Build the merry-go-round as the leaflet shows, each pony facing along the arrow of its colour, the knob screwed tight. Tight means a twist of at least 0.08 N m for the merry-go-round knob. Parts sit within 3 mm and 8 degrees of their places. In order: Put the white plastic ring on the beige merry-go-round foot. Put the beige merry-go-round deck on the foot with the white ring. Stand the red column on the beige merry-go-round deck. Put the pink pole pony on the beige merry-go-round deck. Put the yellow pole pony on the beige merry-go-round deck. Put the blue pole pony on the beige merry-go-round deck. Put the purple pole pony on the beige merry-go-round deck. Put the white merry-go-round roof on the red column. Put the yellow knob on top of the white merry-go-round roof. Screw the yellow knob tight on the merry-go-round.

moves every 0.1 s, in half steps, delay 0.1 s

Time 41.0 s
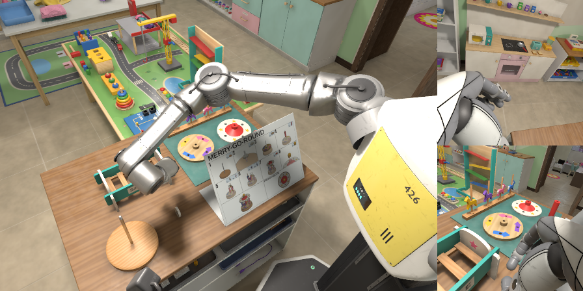C547 R453710403468591526563500578000t518538622i519561624m507547580r490544571e503626424 L466613274476567570578470555104t509510633i525388635m507387635r489387631e550615197

Rt501505500i501494499
R507506495500498500500t499496500i499506499
R515522483501494502500t498491500i498511500
R522534474501492502500t498488500i498514500
R525540469503492503500t498488500i498512500
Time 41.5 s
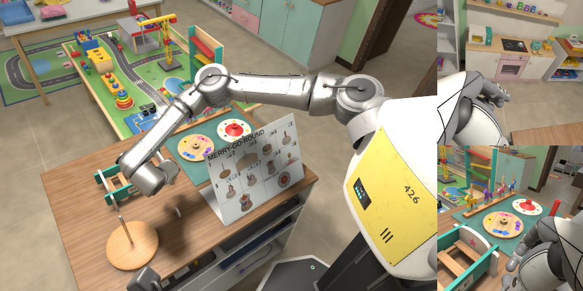C547 R455713401467591525561500580005t517536622i519566624m507547580r490544571e503628422 L466613274476567570578470555104t509510633i525388635m507387635r489387631e550615197

R528544466503492503500t498489500i498511500
R529546465501490502500t498489500i498511500
R528546466501490504500t498491501i499509501
R526546468501490504500
R528546468501490502500
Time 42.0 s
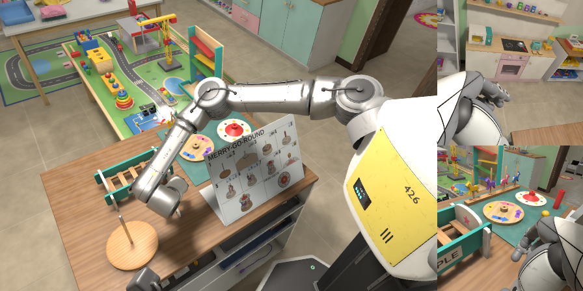C547 R462726391462590524554500584029t515519623i516583624m507547580r490544571e503637416 L466613274476567570578470555104t509510633i525388635m507387635r489387631e550615197

R529544465501490502500
R526540468501490504500
R522534474501492504500
R515524483
hold
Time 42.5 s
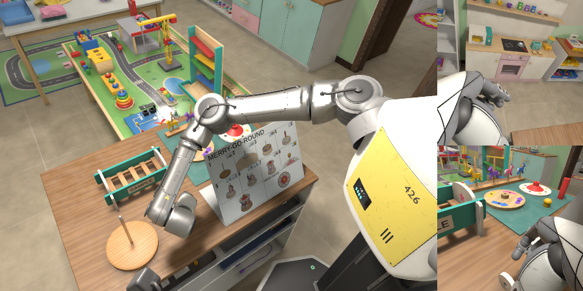C547 R468737383458588522546500589032t514518623i516584625m507547580r490544571e504644409 L466613274476567570578470555104t509510633i525388635m507387635r489387631e550615197

hold
R503498501
hold
hold
R503512501
R503524501
